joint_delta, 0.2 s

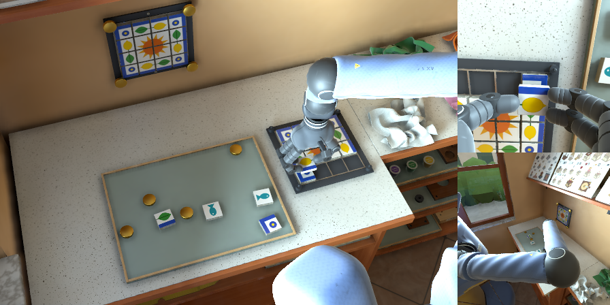R joints 120 45 -121 118 -72 14 71, 677 -262 54, 0 1 -100, 2 100 1, 36, tips 0 -30 159, 15 28 160, -15 28 160. Torso joints 553. Base. Camera -117 233 1358, 55 -19 -81, -31 -95 1

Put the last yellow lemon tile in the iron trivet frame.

R507528485507493489470485t500508496i500493497m500493497 T498 B500500500
